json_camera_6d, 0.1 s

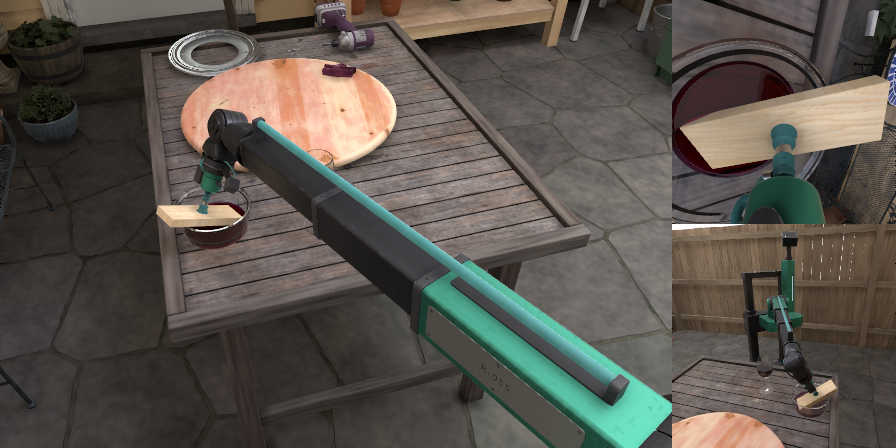R -285 -27 1238, -35 87 34, -66 3 -75, 0. Camera 869, -1 -75 -67
{"arm": {"position": [-0.285, -0.027, 1.238], "rotation": [0.666, 0.486, -0.565, -0.658, 0.027, -0.752], "gripper": 0.000}}

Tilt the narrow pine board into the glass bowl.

{"arm": {"position": [-0.285, -0.027, 1.238], "rotation": [0.666, 0.485, -0.566, -0.661, 0.032, -0.750], "gripper": 0.000}}
